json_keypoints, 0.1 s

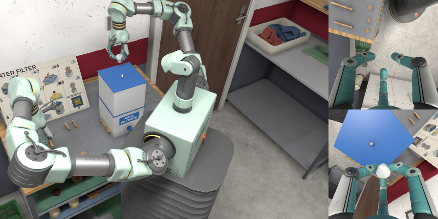R 445 -301 1190, -5 2 -100, 93 -38 -5, 30, tips 0 -23 146, 20 11 146, -21 12 146. L 456 272 1154, 0 1 -100, -97 -25 0, 43, tips 0 30 146, 26 -15 146, -26 -14 146. Base. Camera -175 812 2065, 23 -69 -68, -91 -40 11
{"right": {"points": [450.2, -302.9, 1309.8, 421.6, -291.6, 1191.2, 467.9, -310.4, 1188.7], "thumb": [0.0, -22.6, 146.1], "index": [19.6, 11.4, 146.1], "middle": [-20.7, 11.6, 146.1]}, "left": {"points": [455.6, 270.8, 1274.0, 425.0, 263.6, 1154.0, 486.1, 279.5, 1154.1], "thumb": [0.0, 29.7, 146.4], "index": [25.5, -14.8, 146.2], "middle": [-25.9, -14.3, 146.5]}, "base": [0.0, 0.0, 0.000]}

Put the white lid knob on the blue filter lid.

{"right": {"points": [417.2, -257.5, 1315.5, 391.9, -256.0, 1196.9, 426.5, -260.3, 1194.6], "thumb": [0.0, -13.6, 143.1], "index": [8.6, 4.4, 141.1], "middle": [-9.8, 5.7, 141.1]}, "left": {"points": [455.7, 271.0, 1273.9, 425.0, 263.7, 1153.9, 486.3, 279.6, 1154.0], "thumb": [0.0, 30.2, 146.7], "index": [25.1, -15.0, 146.4], "middle": [-26.1, -14.0, 146.6]}}
